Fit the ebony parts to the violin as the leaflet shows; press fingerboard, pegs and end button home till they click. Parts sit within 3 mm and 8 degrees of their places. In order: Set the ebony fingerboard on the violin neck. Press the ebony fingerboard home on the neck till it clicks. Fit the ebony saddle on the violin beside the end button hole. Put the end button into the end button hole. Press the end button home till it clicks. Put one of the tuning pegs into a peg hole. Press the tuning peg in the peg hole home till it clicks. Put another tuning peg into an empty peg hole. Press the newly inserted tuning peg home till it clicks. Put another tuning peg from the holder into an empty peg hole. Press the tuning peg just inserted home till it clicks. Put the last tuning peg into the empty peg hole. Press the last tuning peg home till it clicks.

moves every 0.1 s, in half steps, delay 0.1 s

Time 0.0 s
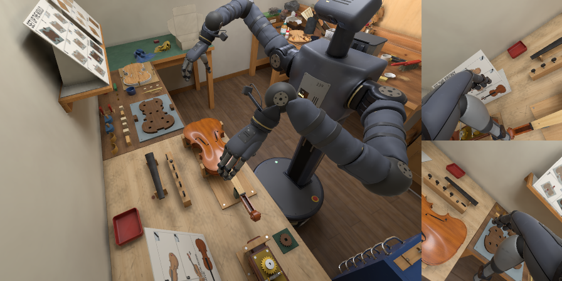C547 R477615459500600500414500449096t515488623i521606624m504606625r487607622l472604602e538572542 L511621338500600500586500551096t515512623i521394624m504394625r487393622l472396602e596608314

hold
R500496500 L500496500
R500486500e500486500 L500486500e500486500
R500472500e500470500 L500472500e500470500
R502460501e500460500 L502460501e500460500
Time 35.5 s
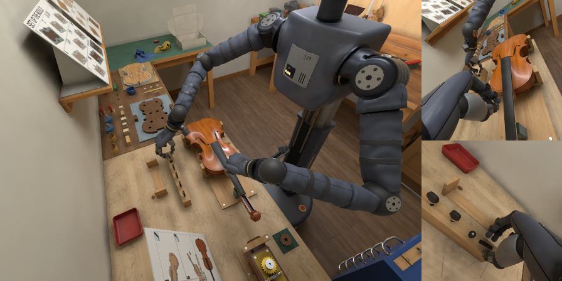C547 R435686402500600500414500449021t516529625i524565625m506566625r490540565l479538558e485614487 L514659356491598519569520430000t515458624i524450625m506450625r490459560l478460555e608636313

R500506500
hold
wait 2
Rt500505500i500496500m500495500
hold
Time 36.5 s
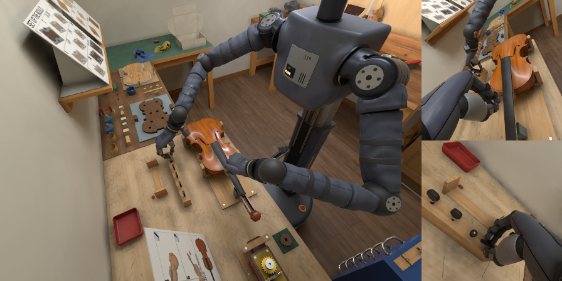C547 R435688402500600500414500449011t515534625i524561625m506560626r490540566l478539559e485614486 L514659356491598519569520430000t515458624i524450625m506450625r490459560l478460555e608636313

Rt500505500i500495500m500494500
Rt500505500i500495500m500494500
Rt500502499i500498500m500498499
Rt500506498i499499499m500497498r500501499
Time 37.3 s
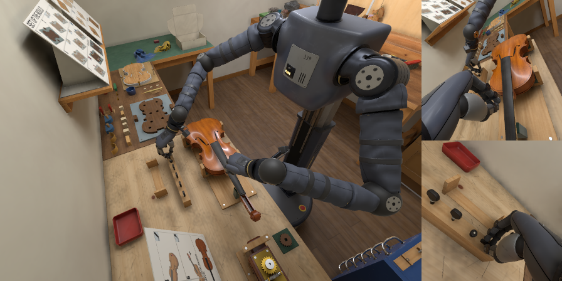C547 R435688402500600500414500449001t515539624i524556625m507554626r490540564l479539557e485614486 L514659356491598519569520430000t515458624i524450625m506450625r490459560l478460555e608636313

Rr500500497l500500498
hold
Ri499497499r500501497l501501498
hold
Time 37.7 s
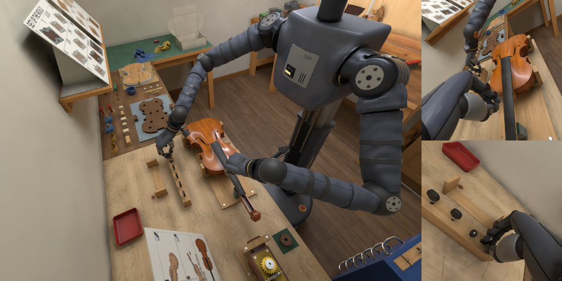C547 R435688402500600500414500449001t515539625i524556625m507554626r490540561l479539555e485614486 L514659356491598519569520430000t515458624i524450625m506450625r490459560l478460555e608636313

R500498500
R500494500r500501498l500501499
R500490500
R500486500
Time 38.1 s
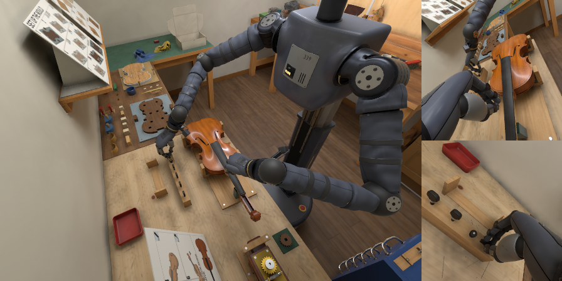C547 R435687402500600500414500449001t515539625i524556625m507554626r490541558l479541553e485614487 L514659356491598519569520430000t515458624i524450625m506450625r490459560l478460555e608636313

R499482502
R499482502
R500484500
R501488498
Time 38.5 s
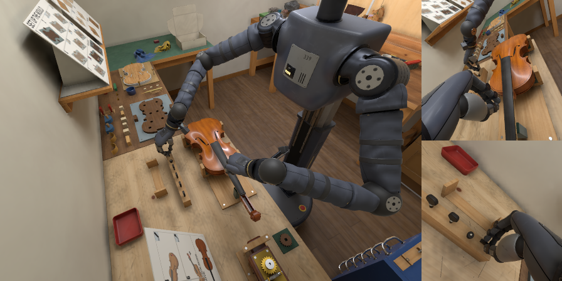C547 R435684403500600500414500449001t515539625i524556625m507554626r490541558l479541552e485613488 L514659356491598519569520430000t515458624i524450625m506450625r490459560l478460555e608636313

hold
hold
hold
R507492510498488499500e496484520
R514482525496474499500
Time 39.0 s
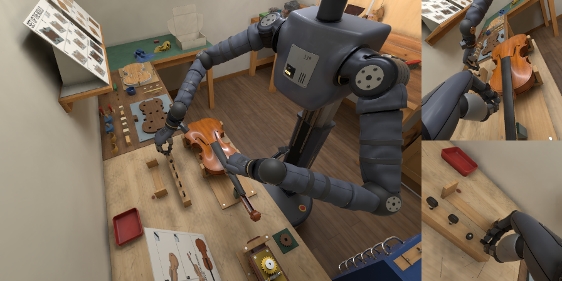C547 R435683402500600500414500449001t515539625i524556625m507554626r490541558l479541552e485612488 L514659356491598519569520430000t515458624i524450625m506450625r490459560l478460555e608636313

R523472542492456498500
R532466553490440497500
R535468558490440497500
R532474555490446497500
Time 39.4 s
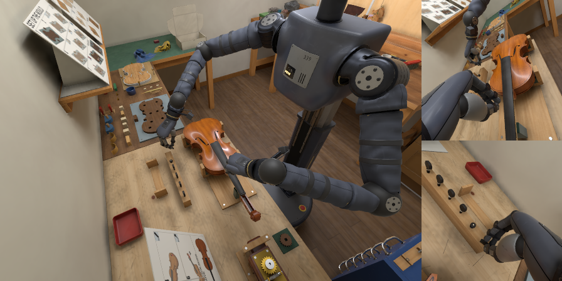C547 R441677410502600495434498425001t515539625i524556625m507554626r490541558l479541552e485604501 L514659356491598519569520430000t515458624i524450625m506450625r490459560l478460555e608637313

R530480555492450498500
R534484556492450498500
R536490561491448495500e534518547
R539494566491446495500e538530542
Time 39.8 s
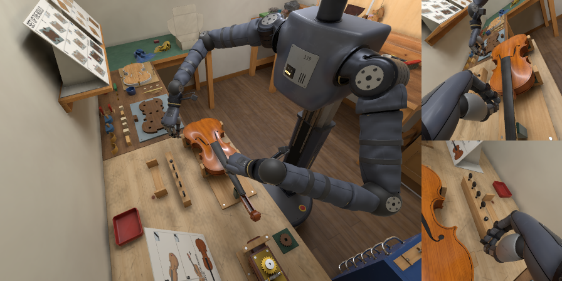C547 R448672422506599491468493406001t515539625i524556625m507554626r490541558l479541552e490599514 L514659356491598519569520430000t515458624i524450625m506450625r490459560l478460555e608637313

R546496578490438497500e533520537
R551494588488430497500
R553496589487430496500
R550502579488438497500
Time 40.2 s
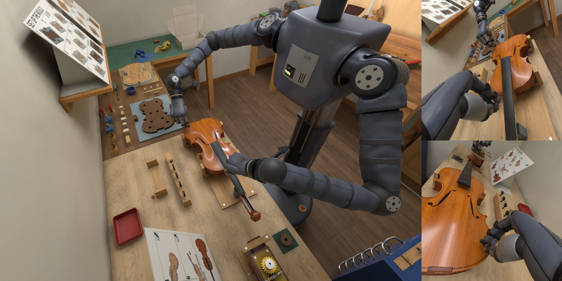C547 R459671439512598488513486402001t515539625i524556625m507554626r490541558l479541552e497602522 L514659356491598519569520430000t515458624i524450625m506450625r490459560l478460555e608636313

R543510560493454496500t501509497m499494497r499501500
R533516543497468497500
R523516528501482498500
R514512515501490498500
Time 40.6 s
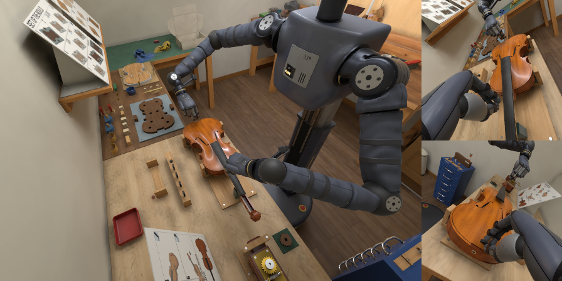C547 R468672452518597487547479414001t516539625i524556625m507554626r490542558l479541553e500603525 L514659356491598519569520430000t515458624i524450625m506450625r490459560l478460555e608637313

hold
R502502501
hold
hold
R500504500
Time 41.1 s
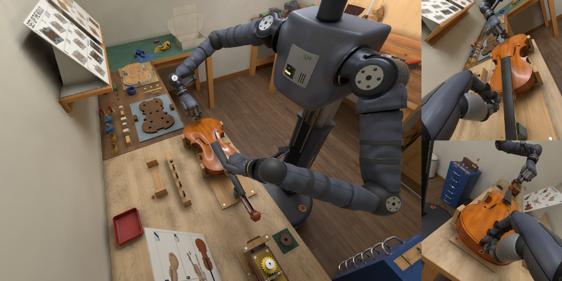C547 R470674454520597487551479416001t516539625i524556625m507554626r490542558l479541553e500603526 L514659356491598519569520430000t515458624i524450625m506450625r490459560l478460555e608637313

R498506499500498500500
R498510501
R496510501
R496508499498500499500
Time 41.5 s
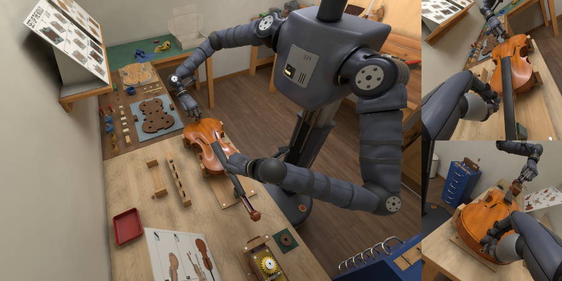C547 R470675454520597488551479417001t516539625i524556625m507554626r490542558l479541553e500604525 L514659356491598519569520430000t515458624i524450625m506450625r490459560l478460555e608637313

R497504495498500501500
R499502498495500509500
R502502499494502513500
R504502499494504513500
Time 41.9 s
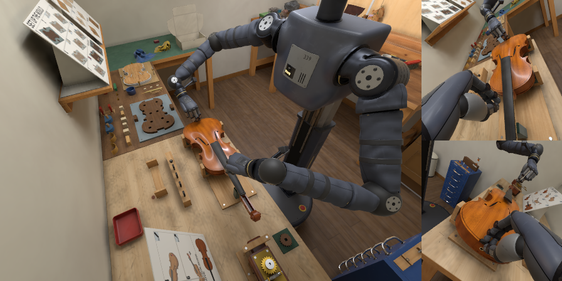C547 R469676454517597486552478417001t516539625i524556625m507553626r490542558l479541553e500605525 L514659356491598519569520430000t515458624i524450625m506450625r490459560l478460555e608637313

R504502499495502511500
R505502497
R503502497499500502500
Rm499496498
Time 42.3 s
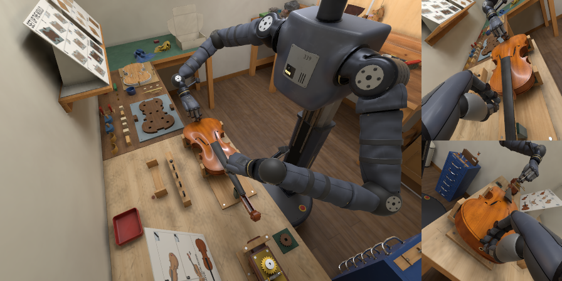C547 R470677454510598482552480417001t516539625i524556625m507553625r490542558l479541553e502603528 L514659356491598519569520430000t515458624i524450625m506450625r490459560l478460555e608637313

hold
hold
Rt500505499i500499500m500498500
Rt501500500i500499500m501500500
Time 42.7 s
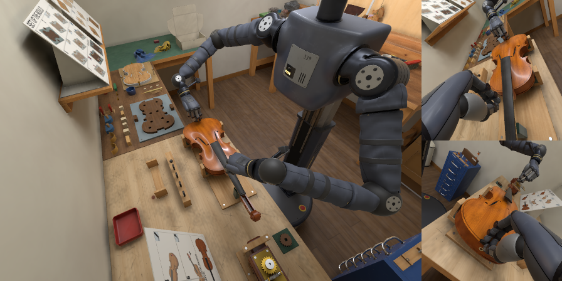C547 R470677453509598482552480417001t516538625i524555625m506552625r490542558l479541553e503603528 L514659356491598519569520430000t515458624i524450625m506450625r490459560l478460555e608637313

Rt500499500i500502500m500502500
Rt500498500i500503500m500503500
Rt500497500i500505500m500505500
R500500500t500495499i500505500m500508500r500500502l500499502
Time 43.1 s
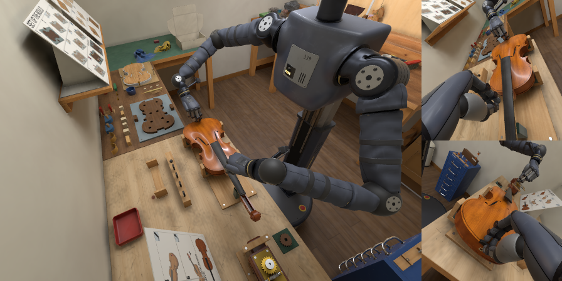C547 R470677453509598482552480417004t516536625i524557625m506554625r490542558l479541553e502603528 L514659356491598519569520430000t515458624i524450625m506450625r490459560l478460555e608637313

Rt499496499i500503500m500509500r500499504
Rt499498499m500505500l501498503
Rm500501500r500500504l501498503
Rr500501503l501499503
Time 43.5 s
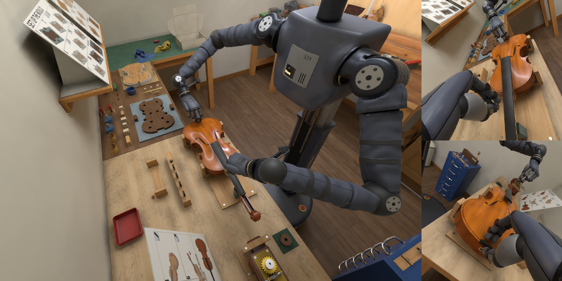C547 R470677453509598482552480417015t516532624i524561625m506562625r490541561l478540555e502603528 L514659356491598519569520430000t515458624i524450625m506450625r490459560l478460555e608637313

R500496500r500500502l500499502
R499490502r500500502l500500502
R499482504
R499476504
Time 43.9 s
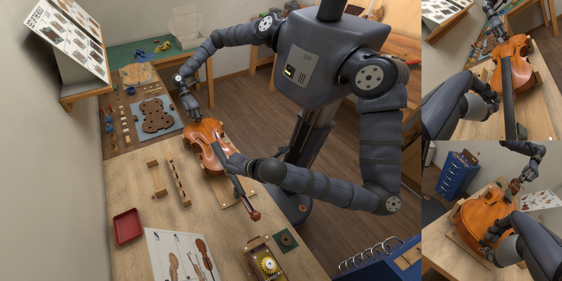C547 R470676453509598482552480417014t515532624i524561625m506562625r490541564l479539558e503603528 L514659356491598519569520430000t515458624i524450625m506450625r490459560l478460555e608637313

R499476504r500499501l500500501
R499482504e498482506
R499488504r500499501e499488504
hold
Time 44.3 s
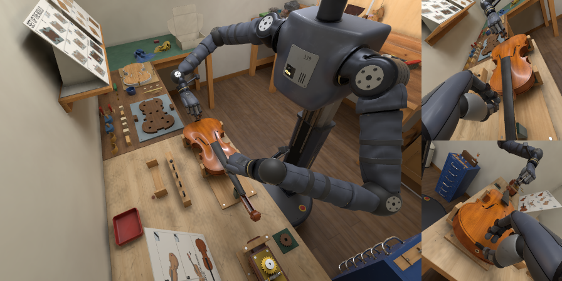C547 R470671454509598482552480417014t515532624i524561625m506562625r490540566l478539559e503600530 L514659356491598519569520430000t515458624i524450625m506450625r490459560l478460555e608637313

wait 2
Rt500499501i500502501m500499500
Rt499490503i499513503m499493496
Rt499474502i496529502m499482477
Rt500463499i494537498m499484461
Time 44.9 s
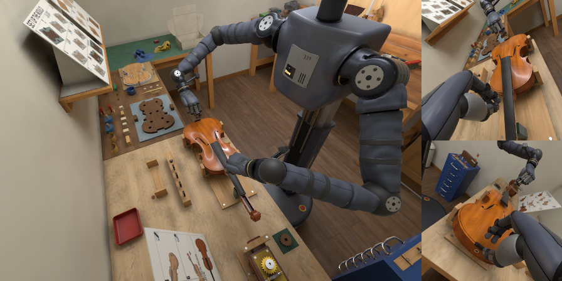C547 R469671455509598482552480417017t515530625i524565627m506560624r490540566l478539559e503599530 L514659356491598519569520430000t515458624i524450625m506450625r490459560l478460555e608637313

Rt501466496i495531495m501491462
Rt501478496i495518496m501500473
Rm501500487
hold
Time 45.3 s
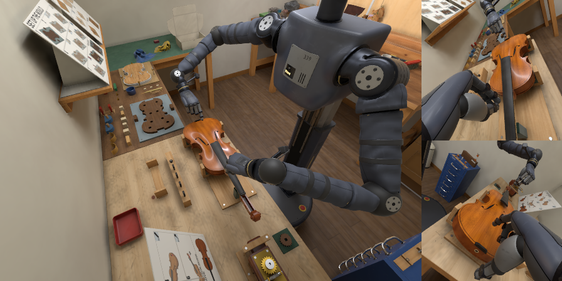C547 R470671455509598482552480417067t515491624i518604624m506544581r490540566l478539559e503599530 L514659356491598519569520430000t515458624i524450625m506450625r490459560l478460555e608637313

Ri499500500
R499498498500504500500t500510502i499490502m500500499
R495494488502514499500t500517502i500488502
R488492478504528499500t500516501i500488501
